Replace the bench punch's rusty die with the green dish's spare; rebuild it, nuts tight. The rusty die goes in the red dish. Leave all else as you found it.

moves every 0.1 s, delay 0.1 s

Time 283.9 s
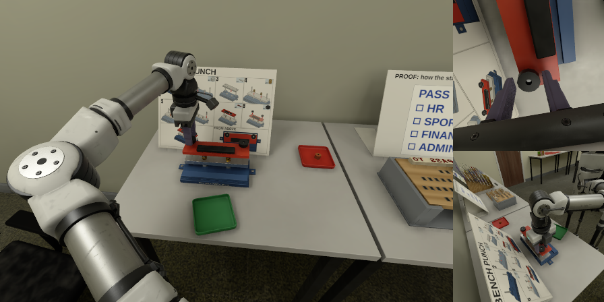C540 R471604387500600500501500400039e437560305 E505540

R501500500500439500500
R500499500500439500500
R500500500500439499500
R500500500500439499500
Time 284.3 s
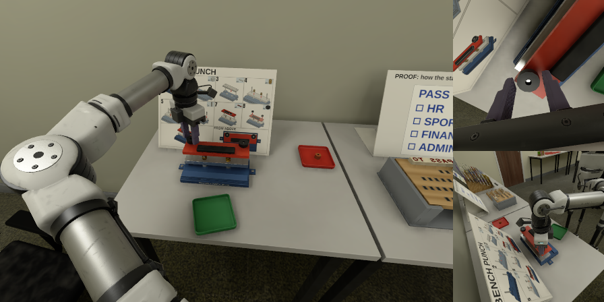C540 R471604387500600500578500438039e438556304 E505540

R500500500500439500500
R500500500500439500500
R500500500500439500500
R500500500500439500500
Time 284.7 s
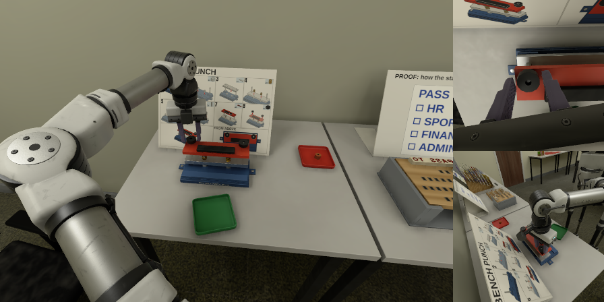C540 R471604387500600500597500522039e439552303 E505540

R500499500500439500500
R500499500500439499500e500500500
R500500500500439499500
R500501500499439499500e500501500
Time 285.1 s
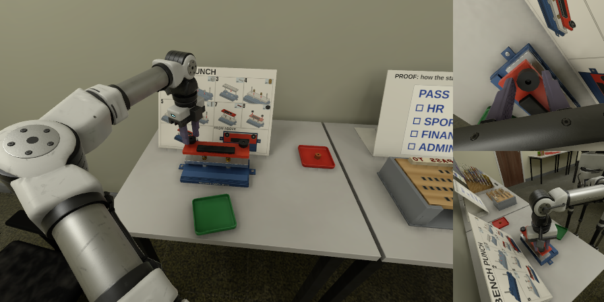C540 R471603387500600500544500590039e440549303 E505540

R500499500499439500500e500502501
R500500500499439500500
R500501500500443500483
R500500500500463500500
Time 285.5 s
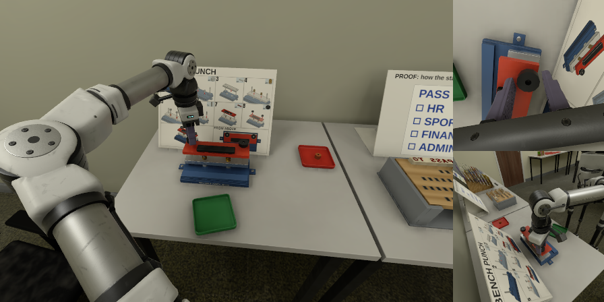C540 R471604387500600500458500591039e440549303 E505540

R500499500500486500500
R500500500
R500500500500500500500
hold
hold
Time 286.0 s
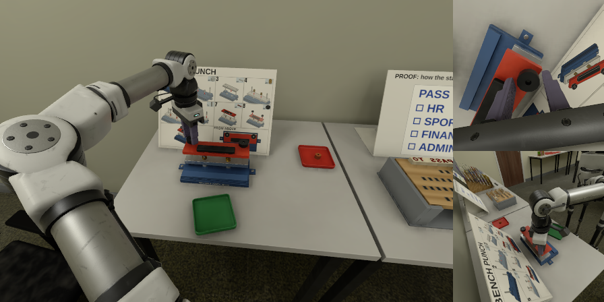C540 R471604387500600500438500579039e440547302 E505540

hold
hold
hold
hold
R500500500500525500500
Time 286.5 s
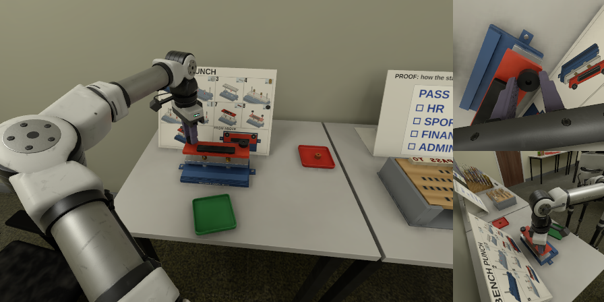C540 R471604387500600500439500579031e440547303 E505540

R500500500500550500500
R500500500501560500500
R500500500501560500500
R500500500501561500500
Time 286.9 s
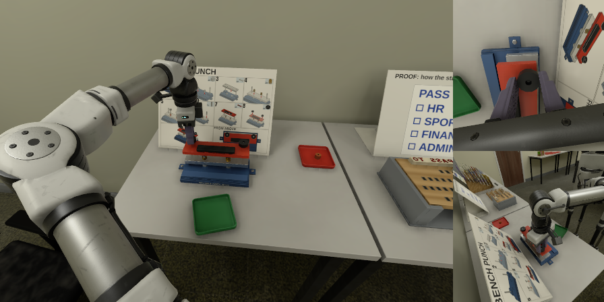C540 R471604387500600500502500600031e439550303 E505540

R500500500501561500500
R500500500501561500500
R500500500501561500500
R500500500501561500500
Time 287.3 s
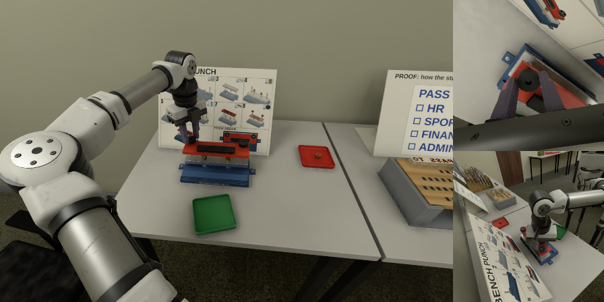C540 R471604387500600499579500561031e438554304 E505540

R500500500501561500500
R500500500501562500500
R500500500500562500500
R500500500500561500500
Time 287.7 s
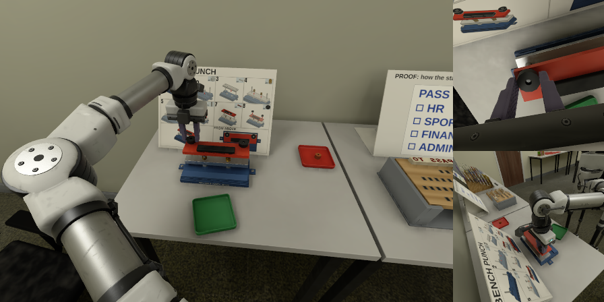C540 R471604387500600500597500476031e438557305 E505540

R500500500500561500500
R500500500500561500500
R500500500500561500500
R499500500501561500500
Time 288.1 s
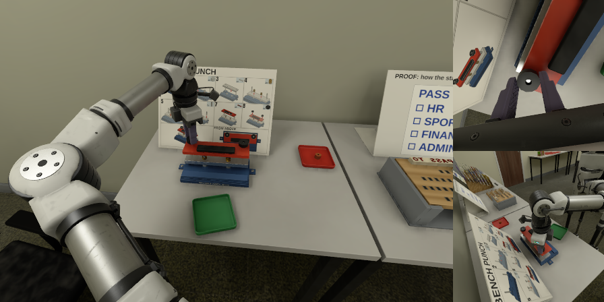C540 R471604387500600500542500409031e437561305 E505540

R499500500501561500500
R499500500501561500500
R500500500501561501500e500498499
R500500500501561500500
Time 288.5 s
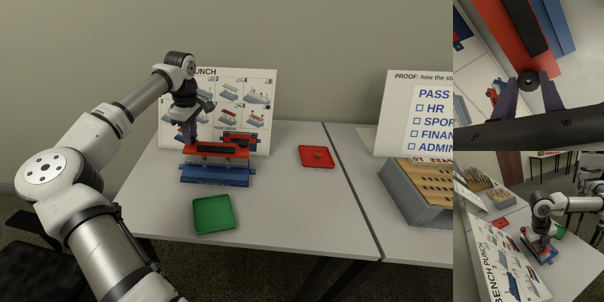C540 R471604387500600499456500410031e437563306 E505540

R500500500501561500500
R499500500501561500500
R499500500501557500515
R500500500500536500508
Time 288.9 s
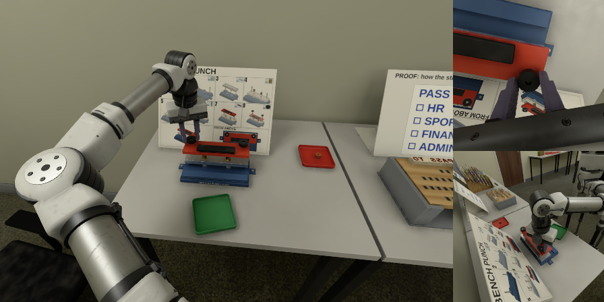C540 R471603387500600500403500478031e437563306 E505540

R500500500500510500500
R500500500500478500500
R499500500500453500500
R500500500500441500500
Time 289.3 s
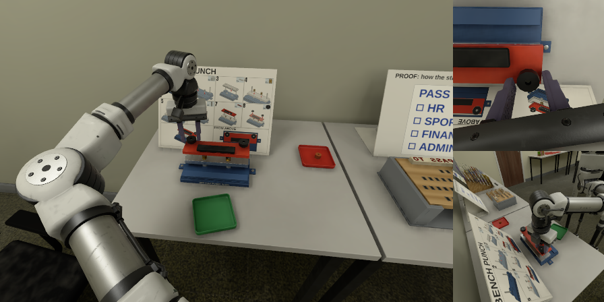C540 R471603387500600500403500476039e437564306 E505540

R500500500500439500500
R500500500500439499500
R500500500500439499500
R500499500500439500500
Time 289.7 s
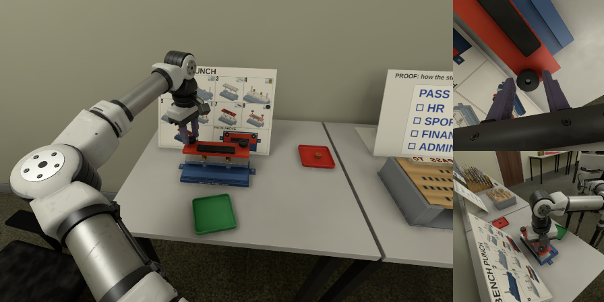C540 R471604387500600500458500409039e437561305 E505540

R501499500500439500500
R501500500500439500500
R500500500500439499500
R500499500500439499500
